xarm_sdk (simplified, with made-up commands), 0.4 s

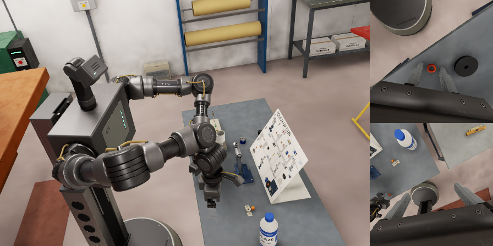R 553 -258 1075, 0 0 -100, 0 -100 0, 110. L 424 147 746, 0 0 -100, 52 86 0, 42. Base. Camera 681 -961 1967, -21 77 -61, 98 17 -12
right.set_servo_cartesian([553.1, -258.2, 1074.7, -180.0, 0.0, 0.0])
right.set_gripper_position(850)
left.set_servo_cartesian([423.5, 147.2, 746.2, 179.9, 0.0, 148.9])
left.set_gripper_position(321)
base.move(0.0, 0.0, 0.0)

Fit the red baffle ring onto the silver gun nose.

right.set_servo_cartesian([553.0, -258.3, 1074.7, -180.0, 0.0, 0.0])
left.set_servo_cartesian([423.6, 147.1, 743.4, 179.9, 0.0, 148.9])
left.set_gripper_position(128)
